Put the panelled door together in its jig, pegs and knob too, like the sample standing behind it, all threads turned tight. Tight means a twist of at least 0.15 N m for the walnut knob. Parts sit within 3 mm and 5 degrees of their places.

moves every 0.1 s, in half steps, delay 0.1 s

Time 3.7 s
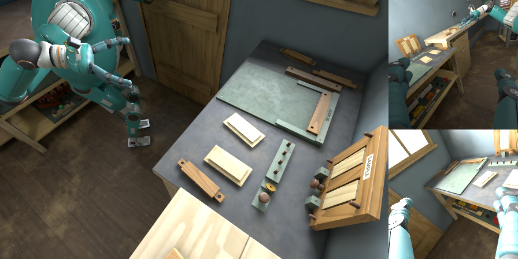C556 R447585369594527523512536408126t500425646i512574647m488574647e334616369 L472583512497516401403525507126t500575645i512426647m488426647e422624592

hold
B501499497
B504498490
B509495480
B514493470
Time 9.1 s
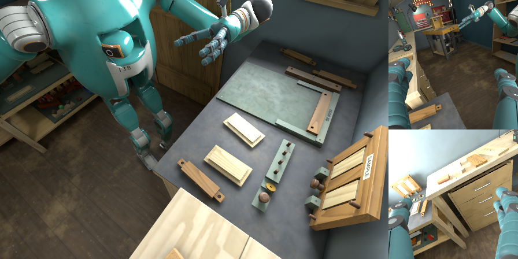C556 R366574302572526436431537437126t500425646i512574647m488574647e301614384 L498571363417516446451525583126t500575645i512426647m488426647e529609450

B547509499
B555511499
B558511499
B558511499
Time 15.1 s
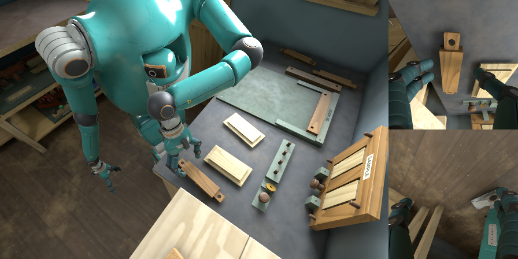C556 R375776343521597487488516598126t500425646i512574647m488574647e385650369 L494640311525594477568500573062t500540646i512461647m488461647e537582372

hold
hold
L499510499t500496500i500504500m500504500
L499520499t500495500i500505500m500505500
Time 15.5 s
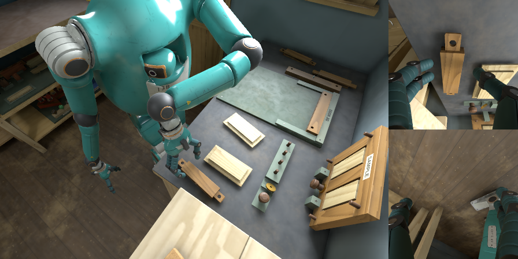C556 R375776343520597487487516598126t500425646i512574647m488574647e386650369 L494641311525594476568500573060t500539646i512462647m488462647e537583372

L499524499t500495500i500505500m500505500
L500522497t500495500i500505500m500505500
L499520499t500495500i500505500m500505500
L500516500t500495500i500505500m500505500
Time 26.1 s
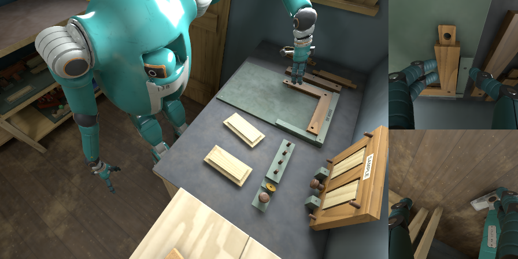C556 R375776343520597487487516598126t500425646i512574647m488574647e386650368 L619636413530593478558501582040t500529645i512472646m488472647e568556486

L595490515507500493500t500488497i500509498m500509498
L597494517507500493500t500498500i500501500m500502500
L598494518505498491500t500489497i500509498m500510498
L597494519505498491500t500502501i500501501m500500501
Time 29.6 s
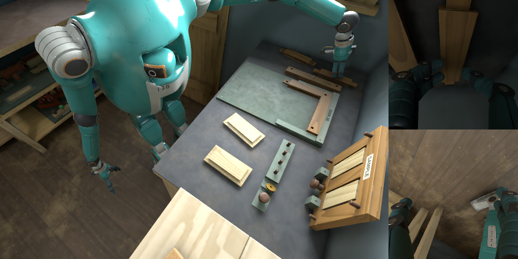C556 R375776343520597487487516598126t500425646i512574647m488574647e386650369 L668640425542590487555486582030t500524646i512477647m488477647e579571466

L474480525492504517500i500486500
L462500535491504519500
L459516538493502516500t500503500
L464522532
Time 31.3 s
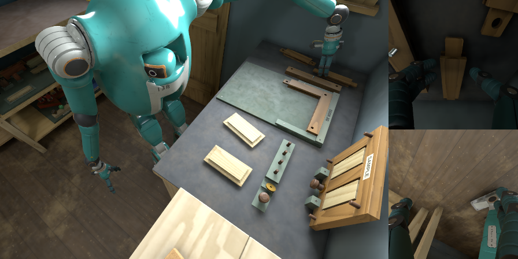C556 R375776343520597487487516598126t500425646i512574647m488574647e386650369 L657644434529594480560499580050t500534646i512467647m488467647e575570476

L500510500t500494500i500506500m500505500
Lt500494500i500506500m500505500
Lt500494500i500506500m500505500
Lt500499500i500502500m500501500
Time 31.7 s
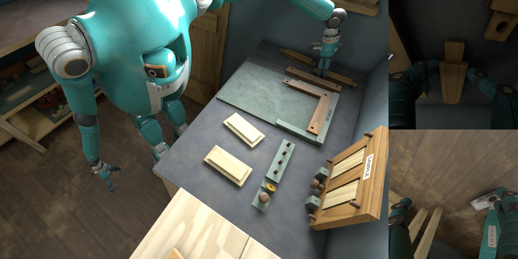C556 R375776343520597487487516598126t500425646i512574647m488574647e386650369 L657647434529594480560499580038t500527646i512473647m488473647e575571476

Lt500488496i500509497m500508497
Lt500477491i500518494m500517494
Lt500469486i500524491m500524492
Lt500473488i500521493m500521493
Lt500480492i500516495m500516495
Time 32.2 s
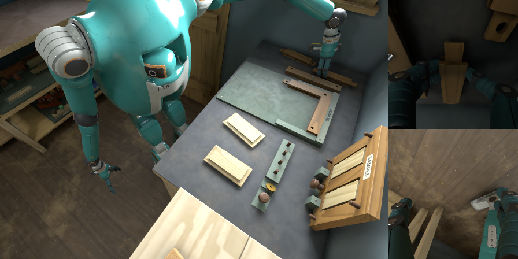C556 R375776343520597487487516598126t500425646i512574647m488574647e386650369 L657647434529594480560499580033t500525645i512475646m488474646e575571476

hold
L500496500t500480493
L500476500
L497452497
L483434489
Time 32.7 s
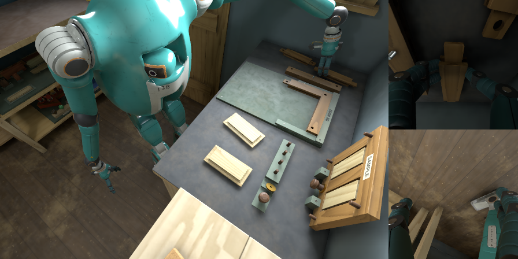C556 R375776343520597487487516598126t500425646i512574647m488574647e386650369 L657642434529594480560499580034t500525645i512475646m488474646e575569477

L462432479t500478492i500517495m500517495
L436456463t500475490i500520494m500520494
L416488452500498500500t500473489i500522493m500522493e480460528
L408504447t500471487i500523492m500523492
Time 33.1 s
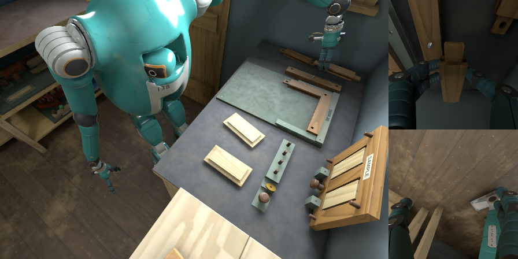C556 R375776343520597487487516598126t500425646i512574647m488574647e386650369 L644633427529594481559498581034t500525645i512475646m488474646e571559483

L408504447499498501500
L406506448499498501500
L408504447
L406504445500498500500
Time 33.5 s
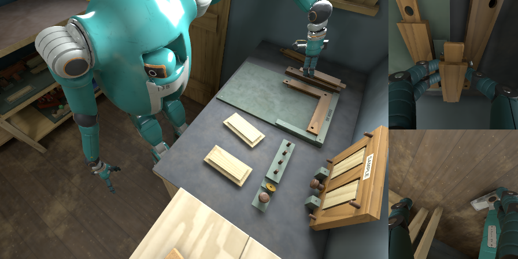C556 R375776343520597487487516598126t500425646i512574647m488574647e386650368 L626634417530593481558498581033t500525645i512475646m488474646e568556486

L408504447
L408504447499498501500
L408506447
L415516451501498501500
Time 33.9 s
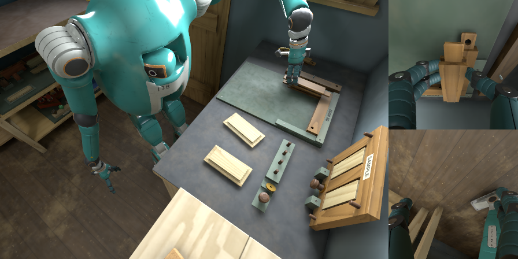C556 R375776343520597487487516598126t500425646i512574647m488574647e386650368 L605635405530593481557499582033t500525645i512475646m488474646e569557485

L424526456e523524467
L444530467
L461526477499500501500
L481516491
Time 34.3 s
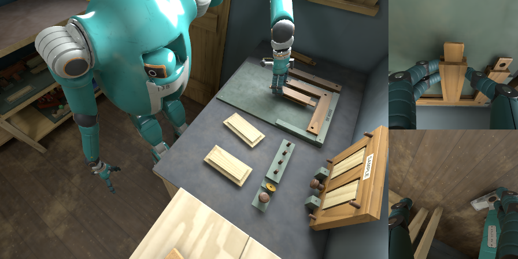C556 R375776343520597487487516598126t500425646i512574647m488574647e386650368 L590641396530594482556498583033t500525645i512475646m488474646e574563478

hold
L500500500
hold
L500500500499500499500
L500504500496502499500
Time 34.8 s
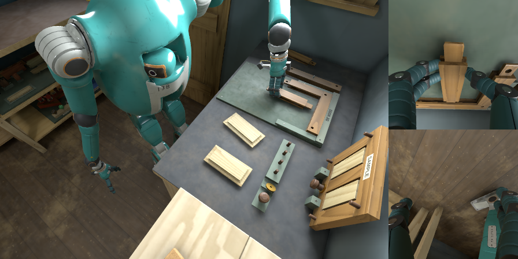C556 R375776343520597487487516598126t500425646i512574647m488574647e386650368 L589641396530594481556499583033t500525645i512475646m488474646e574563478

L500508500494502497500
L501510499
L504508496499500499500
L507508496499500499500
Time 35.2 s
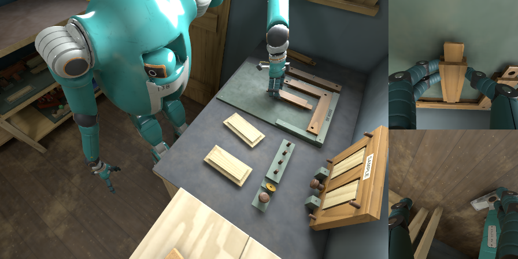C556 R375776343520597487487516598126t500425646i512574647m488574647e386650368 L590643396530593478557500582033t500525645i512475646m488474646e574563478

L507508496
L507506496
L508502494
L508502494
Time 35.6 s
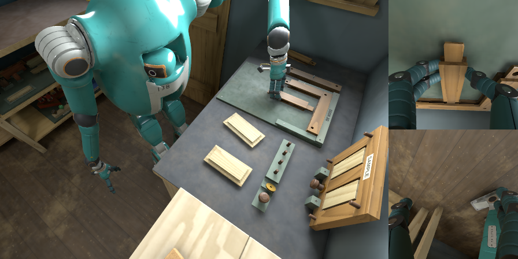C556 R375776343520597487487516598126t500425646i512574647m488574647e386650368 L591644395531593478557501582033t500525645i512475646m488474646e574565478

L508502494
L511502494
L511502494
L508502494
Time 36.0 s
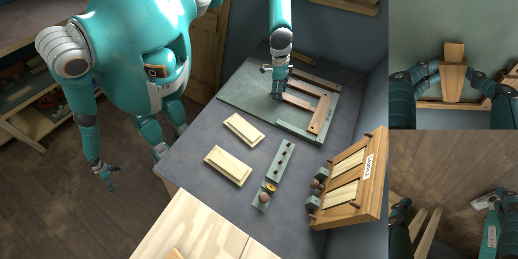C556 R375776343520597487487516598126t500425646i512574647m488574647e386650368 L593644393531593478557501582033t500525645i512475646m488474646e575565477

L508502494
L508502494
L510502495
L510502495
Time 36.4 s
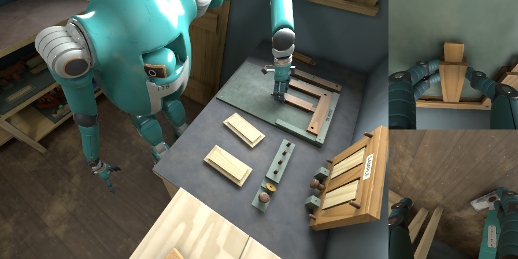C556 R375776343520597487487516598126t500425646i512574647m488574647e386650368 L595644392531593478557501582033t500525645i512475646m488474646e575566475

L510502493
L510502493
L510502495
L510502495
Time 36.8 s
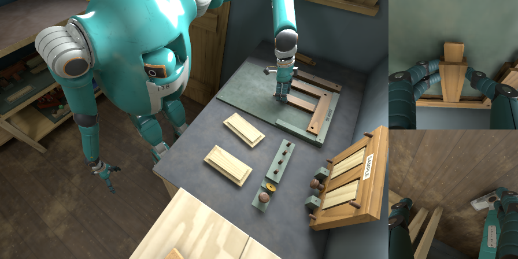C556 R375776343520597487487516598126t500425646i512574647m488574647e386650368 L597644391531593478557501582033t500525645i512475646m488474646e576567474

L508502494
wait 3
L503500500t500485495i500512497m500512497
Lt500501500i500501500m500501500
Lt500501500i500499500m500499500
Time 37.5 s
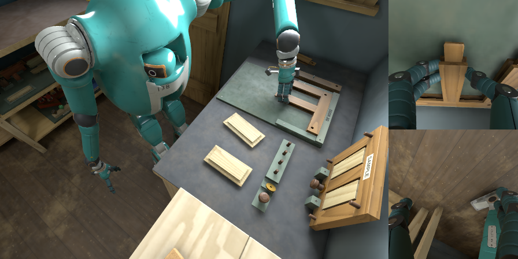C556 R375776343520597487487516598126t500425646i512574647m488574647e386650368 L598644390531593478557501582034t500525645i512475646m488474646e576567474

L501500499t500502500i500497500m500497500
Lt500502500i500496500m500496500
L500496500t500508500i500492500m500492500
L500476500t500512500i500487500m500490500
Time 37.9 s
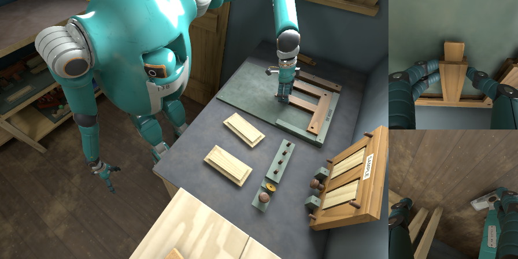C556 R375776343520597487487516598126t500425646i512574647m488574647e386650368 L598644390531592478557501582040t500528645i512472646m488471646e576567473

L502458504499496501500i500490500
L513462521496476507500i500495500
L528476540492452512500
L534490551489440515500
